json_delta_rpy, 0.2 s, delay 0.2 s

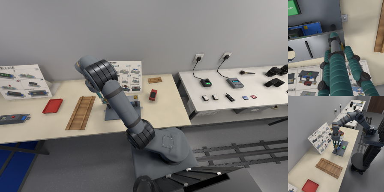R 489 349 153, 0 0 -100, -43 90 0, 34. Base. Head -13 54. Camera 12 152 760, 58 -14 -80, -23 -97 0

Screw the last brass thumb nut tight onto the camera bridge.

{"arm": {"position": {"x": -0.1, "y": 0.6, "z": 0.2}, "rotation": {"roll": -0.1, "pitch": -0.1, "yaw": 22.5}, "grip": 0.30}}
